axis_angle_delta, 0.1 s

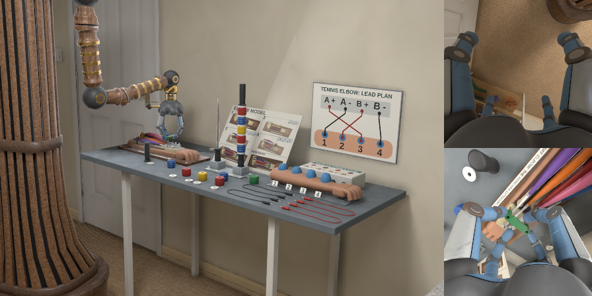R 465 -439 115, 0 1 -100, 94 -34 0, 67, tips 0 -44 178, 28 0 173, 0 43 179, -28 0 173. L 463 520 199, 9 -7 -99, -64 -77 -1, 195, tips 0 110 179, 110 0 179, 0 -110 179, -110 0 179. Base. Camera -1962 -1677 706, 90 36 -23, 37 -93 1

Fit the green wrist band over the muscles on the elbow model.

right position: 0.0 -0.1 -0.4; rotation: -0.06 0.07 -1.00 0.8; gripper: 5.3; thumb: 0.0 1.2 -0.4; index: 0.0 0.0 0.0; middle: 0.0 -1.7 -0.5; ring: 0.0 0.0 0.0
left position: 0.0 0.0 0.0; rotation: 0.99 -0.13 -0.01 0.1
